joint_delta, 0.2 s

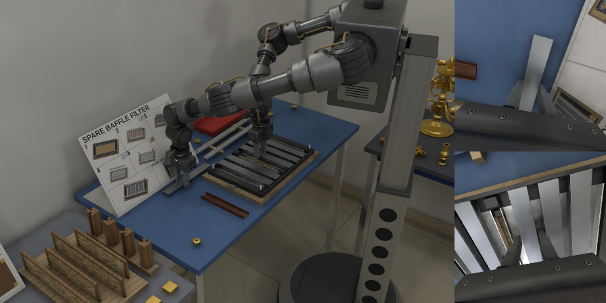R joints 71 -5 -116 86 -65 -17 18, 395 11 893, 0 0 -100, -29 -96 0, 35. L joints 68 12 -106 35 -61 4 10, 616 259 867, 0 0 -100, 96 -30 0, 29. Torso joints 926. Base. Camera -80 1573 1949, 31 -78 -54, -93 -36 -1

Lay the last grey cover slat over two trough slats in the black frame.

R524508522538471507542497 L529546531606469461534471 B500500500
